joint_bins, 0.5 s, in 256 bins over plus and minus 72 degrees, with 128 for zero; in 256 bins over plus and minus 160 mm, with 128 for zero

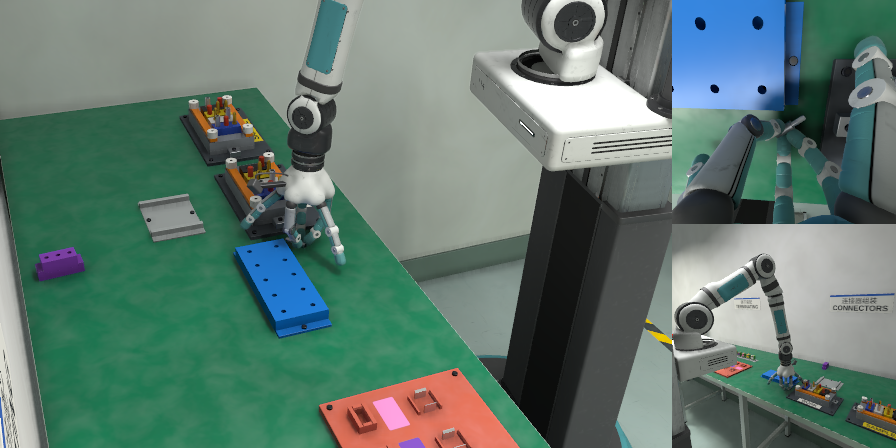R joints 10 49 119 29 10 98, 491 -55 16, 8 7 -99, -72 -69 -10, 7, tips 0 -12 146, 105 -34 136, 7 9 146, -6 9 146, -104 -34 136. Torso joints 783. Base. Camera 797 1233 884, -23 -81 -53, -97 26 3

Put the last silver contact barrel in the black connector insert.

123 126 135 146 122 121 0 128 128 128 126 129 129 127 129 128 128 128 128 129 128 129 128 128 128 128
